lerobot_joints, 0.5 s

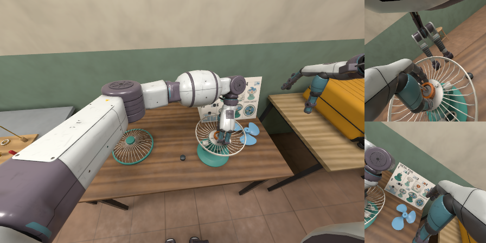R joints 32 112 -24 124 80 -39 38, 550 -498 414, 0 0 -100, 100 0 0, 119, tips 21 -14 152, 30 130 154, 6 130 155. L joints 93 -2 -92 73 110 -96 -109, 531 -228 193, 1 1 -100, 100 -9 1, 47, tips 22 -23 153, 34 -91 154, 9 -90 154. Torso joints 513. Camera 168 -7 760, 64 -4 -77, -7 -100 0
{"right_j1.pos": 32.2, "right_j2.pos": 111.8, "right_j3.pos": -23.8, "right_j4.pos": 123.8, "right_j5.pos": 80.4, "right_j6.pos": -39.3, "right_j7.pos": 38.2, "right_grip.pos": 100, "right_thumb_x.pos": 21.3, "right_thumb_y.pos": -13.6, "right_thumb_z.pos": 151.9, "right_index_x.pos": 29.9, "right_index_y.pos": 129.6, "right_index_z.pos": 153.6, "right_middle_x.pos": 5.7, "right_middle_y.pos": 130.3, "right_middle_z.pos": 154.5, "left_j1.pos": 92.6, "left_j2.pos": -2.4, "left_j3.pos": -92.4, "left_j4.pos": 72.7, "left_j5.pos": 109.6, "left_j6.pos": -96.5, "left_j7.pos": -109.0, "left_grip.pos": 39, "left_thumb_x.pos": 21.9, "left_thumb_y.pos": -23.2, "left_thumb_z.pos": 153.5, "left_index_x.pos": 33.9, "left_index_y.pos": -90.8, "left_index_z.pos": 154.4, "left_middle_x.pos": 8.8, "left_middle_y.pos": -89.8, "left_middle_z.pos": 154.5, "t1.pos": 512.9}

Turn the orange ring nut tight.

{"right_j1.pos": 32.1, "right_j2.pos": 111.8, "right_j3.pos": -23.9, "right_j4.pos": 123.8, "right_j5.pos": 80.4, "right_j6.pos": -39.2, "right_j7.pos": 38.1, "right_grip.pos": 100, "right_thumb_x.pos": 21.2, "right_thumb_y.pos": -13.5, "right_thumb_z.pos": 151.9, "right_index_x.pos": 30.0, "right_index_y.pos": 129.5, "right_index_z.pos": 153.6, "right_middle_x.pos": 5.7, "right_middle_y.pos": 130.2, "right_middle_z.pos": 154.5, "left_j1.pos": 89.8, "left_j2.pos": 12.5, "left_j3.pos": -89.6, "left_j4.pos": 90.6, "left_j5.pos": 100.8, "left_j6.pos": -62.4, "left_j7.pos": -54.2, "left_grip.pos": 47, "left_thumb_x.pos": 21.9, "left_thumb_y.pos": -18.7, "left_thumb_z.pos": 153.5, "left_index_x.pos": 33.8, "left_index_y.pos": -95.9, "left_index_z.pos": 154.5, "left_middle_x.pos": 8.8, "left_middle_y.pos": -95.9, "left_middle_z.pos": 154.5, "t1.pos": 513.3}
